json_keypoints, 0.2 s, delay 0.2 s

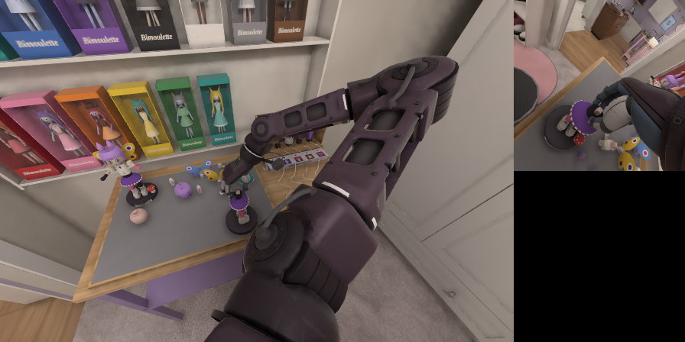R 253 -377 960, -2 1 -100, 71 70 -1, 19, tips 13 24 104, 19 56 105, 5 55 105, -9 36 47, -18 35 43. Base. Head -68 43. Camera 80 -110 1358, 28 -66 -70, -93 -38 -1
{"arm": {"points": [255.3, -378.9, 1079.8, 239.0, -391.0, 960.0, 266.5, -363.7, 959.7], "thumb": [12.9, 23.7, 104.2], "index": [19.4, 55.5, 105.1], "middle": [5.1, 54.7, 105.0], "ring": [-8.7, 36.1, 46.8], "little": [-18.4, 35.1, 42.9]}, "base": [0.0, 0.0, 0.000], "head": [-1.184, 0.756]}

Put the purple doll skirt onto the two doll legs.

{"arm": {"points": [252.6, -375.4, 1067.8, 241.6, -382.2, 947.9, 258.5, -365.4, 947.7], "thumb": [14.3, 35.7, 101.1], "index": [18.5, 49.2, 103.6], "middle": [5.8, 49.6, 103.4], "ring": [-8.9, 35.4, 47.1], "little": [-18.1, 35.1, 43.0]}, "base": [0.0, 0.1, 0.000]}
